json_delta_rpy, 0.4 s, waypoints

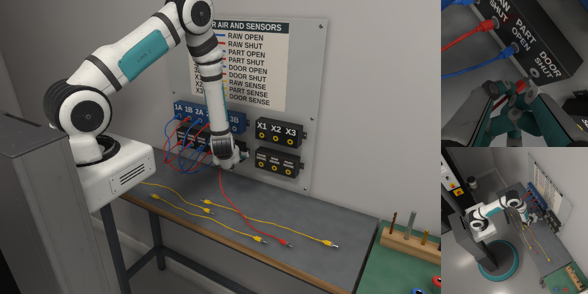R 610 -26 1002, 65 35 -67, 18 -93 -31, 14, tips 0 -9 146, -14 4 120, 15 22 108, -6 7 148, 20 7 92. Base. Camera -322 -642 1646, 73 51 -46, 56 -83 -4

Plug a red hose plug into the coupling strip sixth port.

{"arm": {"position": {"x": 7.3, "y": -1.7, "z": -1.0}, "rotation": {"roll": -0.5, "pitch": -2.1, "yaw": 2.3}, "grip": 0.00, "thumb": {"thumb_x": 0.0, "thumb_y": 10.2, "thumb_z": -6.2}, "index": {"index_x": -0.4, "index_y": 0.5, "index_z": -1.9}, "middle": {"middle_x": 0.0, "middle_y": 0.1, "middle_z": -0.1}, "ring": {"ring_x": 6.2, "ring_y": -14.5, "ring_z": -9.2}, "little": {"little_x": 0.1, "little_y": 0.1, "little_z": 1.6}}, "base": {"forward": 0.5, "left": 0.0, "turn_left": 0.0}}
